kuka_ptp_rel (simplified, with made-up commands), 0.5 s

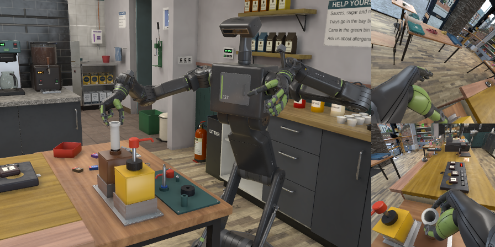R joints 63 42 -45 86 55 -62 67, 657 -205 283, 23 59 -77, 93 -36 0, 25, tips 15 19 124, 15 72 125, 6 45 63, -10 42 56, -22 42 51. L joints 48 84 -21 138 55 -77 141, 458 311 413, 73 -51 -45, -48 -86 21, 96, tips 15 12 123, 21 -106 124, 4 -106 125, -13 -107 122, -28 -104 102. Torso joints 466. Base. Camera 1509 837 613, -76 -61 -24, -63 78 2

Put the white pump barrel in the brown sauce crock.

R: PTP_REL {A1 -7.37, A2 -0.48, A3 -0.60, A4 -1.37, A5 -3.46, A6 7.50, A7 -0.60}
R: GRIP(9.5)
L: PTP_REL {A1 0.05, A2 -0.12, A3 -0.02, A4 -0.03, A5 -0.04, A6 -0.10, A7 -0.05}
